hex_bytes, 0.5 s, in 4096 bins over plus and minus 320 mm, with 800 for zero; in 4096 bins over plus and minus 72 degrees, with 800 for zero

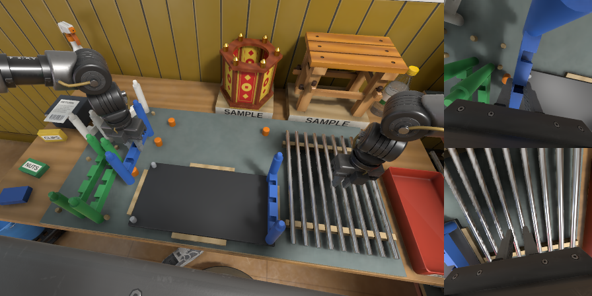R 364 599 296, 0 100 0, 99 0 -14, 20. L -287 578 418, 2 100 0, 99 -2 -13, 24. Base. Head 9 54. Camera 717, 0 81 58, 100 0 0

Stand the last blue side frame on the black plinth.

800800800800800800D1D5B08D383D81A801803FFF800800800800800
